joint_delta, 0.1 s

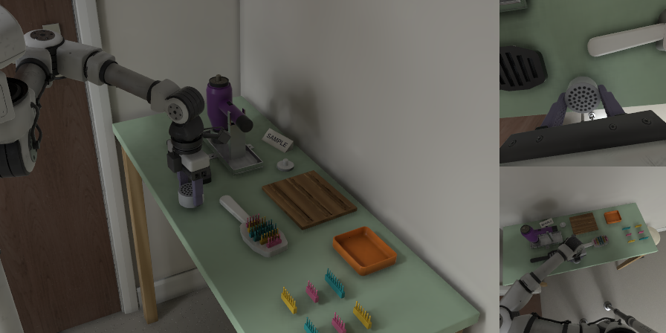R joints -54 96 97 129 90 81 -63, 607 -67 35, 0 0 -100, -21 -98 0, 57. Torso joints 582. Base. Camera -103 -955 829, 60 59 -54, 70 -71 0

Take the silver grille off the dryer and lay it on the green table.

R500499503500503499499490 B500500500
